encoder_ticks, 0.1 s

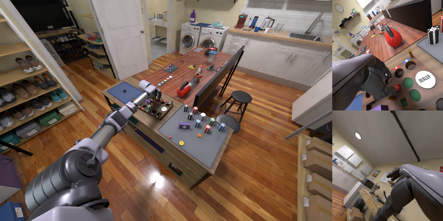R joints -52 32 129 -120 -32 141, 318 -250 190, 88 0 -47, 47 0 88, 96, tips 15 -12 123, 26 105 124, 5 106 125, -16 106 122, -40 102 103. L joints 23 53 61 44 -57 5, 504 727 101, 0 0 -100, -89 -45 0, 26, tips 15 -26 124, 22 -67 125, 5 -67 126, -11 -40 66, -27 -38 59. Torso joints 547. Base. Head 59 48. Camera 200 68 759, 34 57 -75, 86 -51 0
1458,2408,3517,681,1683,3655,96,15,-12,123,26,105,124,5,106,125,-16,106,122,-40,102,103,2313,2646,2743,2551,1394,2104,26,15,-26,124,22,-67,125,5,-67,126,-11,-40,66,-27,-38,59,547,0,0,2048,2722,2596

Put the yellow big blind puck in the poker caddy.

1458,2408,3517,681,1683,3655,96,15,-12,123,26,105,124,5,106,125,-16,106,122,-40,102,103,2312,2676,2787,2566,1353,2128,26,15,-26,124,23,-68,125,5,-68,126,-11,-40,66,-27,-38,59,547,0,0,2048,2720,2596
